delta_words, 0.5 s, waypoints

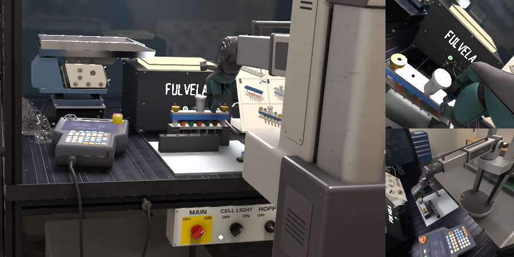R 84 385 1879, -1 100 8, -28 -7 96, 1, tips 16 34 121, 16 69 123, 7 32 70, -7 29 65, -17 31 56. Base. Camera 509, 1 23 97, 100 -6 0

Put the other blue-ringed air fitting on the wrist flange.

R right 0 tipaway 0 open 8t499493501i500500500m499503514r499503513l500500512
